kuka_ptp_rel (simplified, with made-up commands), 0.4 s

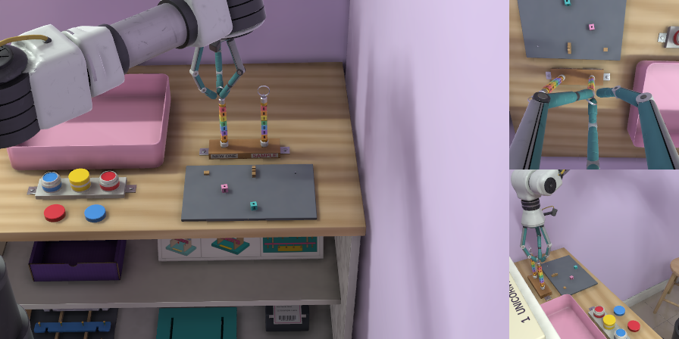R joints 89 13 -111 76 94 -69 -38, 645 -10 170, 0 0 -100, -18 98 0, 8, tips 0 -9 199, 10 6 199, -11 3 199. Torso joints 500. Base. Camera -436 -1002 1231, 58 48 -66, 63 -78 -2

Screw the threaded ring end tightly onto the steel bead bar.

PTP_REL {A1 -0.28, A2 0.39, A3 0.58, A4 0.12, A5 -0.77, A6 -0.73, A7 -44.41}
GRIP(12.8)
SET_thumb({thumb_x 0.0, thumb_y -1.8, thumb_z 0.9})
SET_middle({middle_x 1.2, middle_y 2.6, middle_z 0.6})
